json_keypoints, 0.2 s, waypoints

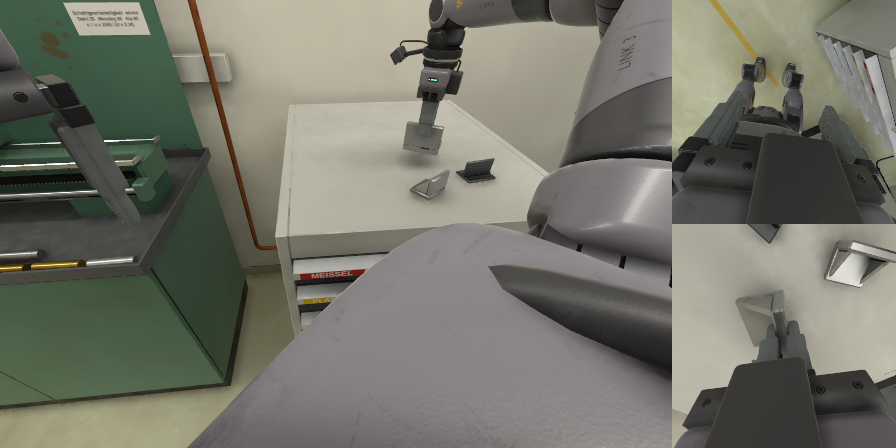R 340 -652 1091, 1 0 -100, -25 97 0, 13. L 340 -38 1202, 0 0 -100, 0 -100 0, 94. Camera 113 -66 1324, 48 -59 -65, -77 -64 0
{"right": {"points": [338.8, -651.9, 1211.3, 343.9, -667.9, 1091.4, 335.8, -636.3, 1091.3]}, "left": {"points": [339.8, -37.9, 1322.4, 339.8, -94.9, 1202.4, 339.8, 19.1, 1202.4]}}

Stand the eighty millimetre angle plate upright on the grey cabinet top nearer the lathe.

{"right": {"points": [357.8, -601.3, 1223.3, 362.1, -612.4, 1103.4, 356.8, -591.8, 1103.2]}, "left": {"points": [339.5, -37.1, 1322.2, 339.5, -94.2, 1202.2, 339.5, 19.8, 1202.1]}}
